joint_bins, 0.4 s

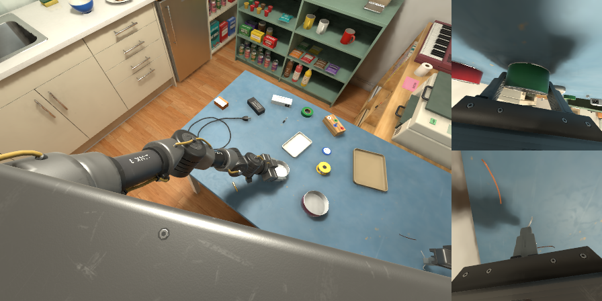R joints 3 31 56 53 -59 -73 1, 278 -685 47, 0 0 -100, 6 100 0, 0. L joints 46 -7 -121 39 6 0 75, 518 -138 26, 35 -68 -64, 89 45 0, 78. Torso joints 945. Base. Camera 113 15 843, 48 12 -87, 24 -97 0

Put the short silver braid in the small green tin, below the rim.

149 78 156 190 101 68 187 0 128 128 128 128 128 128 128 166 128 128 128 128
